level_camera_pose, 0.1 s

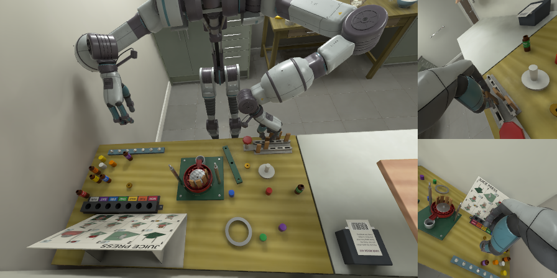R -395 539 514, 0 100 -3, -2 -3 -100, 41, tips 21 27 153, 34 89 154, 9 88 155. L 195 814 533, 0 100 -1, -98 0 19, 5, tips 21 -39 153, 24 -75 155, 9 -55 83. Base. Camera 899, -10 82 56, 99 13 0
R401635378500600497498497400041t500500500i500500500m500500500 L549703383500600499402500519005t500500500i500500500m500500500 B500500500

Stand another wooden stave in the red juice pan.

L549701383500600499402500519000t502487496i502513496m500500497
